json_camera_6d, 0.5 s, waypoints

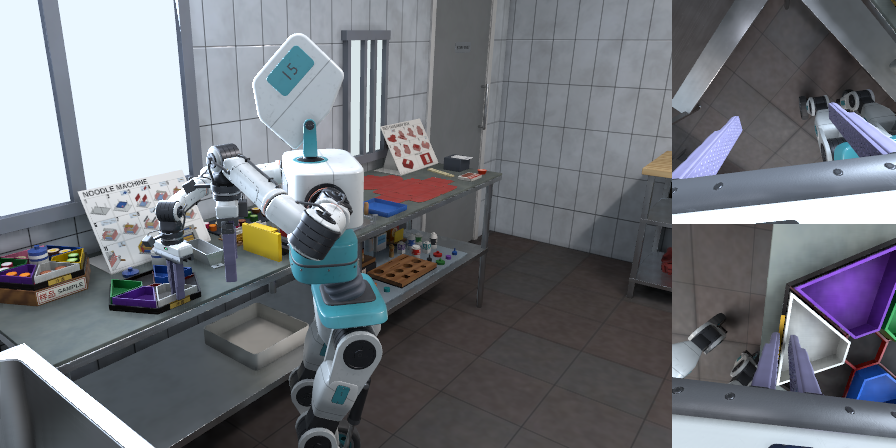R -471 208 1661, 1 95 32, -77 -20 61, 14. L -249 97 1330, 0 95 32, -16 -32 93, 128. Base. Camera 1626, 0 -95 -32
{"right": {"position": [-0.471, 0.208, 1.661], "rotation": [-0.643, 0.251, -0.723, -0.766, -0.203, 0.610], "gripper": 0.014}, "left": {"position": [-0.249, 0.097, 1.330], "rotation": [-0.987, 0.055, -0.151, -0.161, -0.317, 0.935], "gripper": 0.128}, "base": [0.000, 0.000, 0.000]}

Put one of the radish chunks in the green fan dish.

{"right": {"position": [-0.466, 0.128, 1.695], "rotation": [-0.635, 0.252, -0.730, -0.773, -0.199, 0.603], "gripper": 0.042}, "left": {"position": [-0.249, 0.097, 1.330], "rotation": [-0.987, 0.055, -0.151, -0.161, -0.317, 0.935], "gripper": 0.128}, "base": [0.000, 0.000, 0.000]}
